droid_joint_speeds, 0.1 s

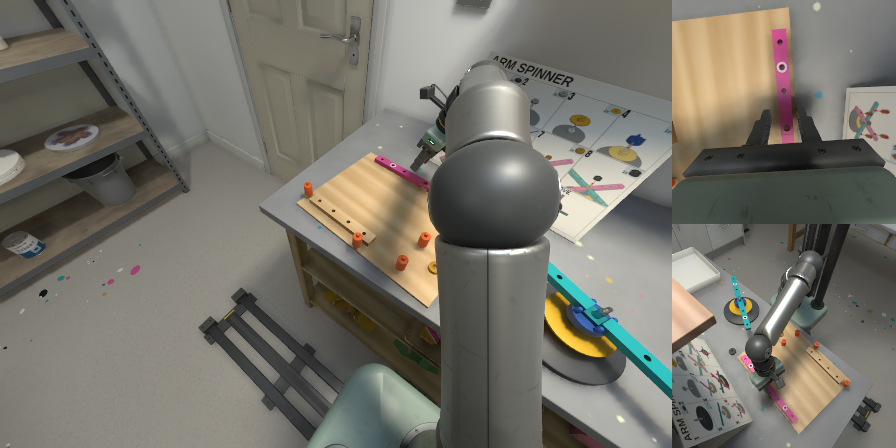R joints -56 35 -43 76 41 73 -74, 553 349 76, 4 30 -95, 99 -12 0, 37. Torso joints 307. Base. Camera -8 196 492, 49 38 -78, 61 -79 0

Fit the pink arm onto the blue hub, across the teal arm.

[0.00, 0.00, 0.00, 0.00, 0.00, 0.00, 0.00, 0.66, 0.000, 0.000, 0.000, 0.00]
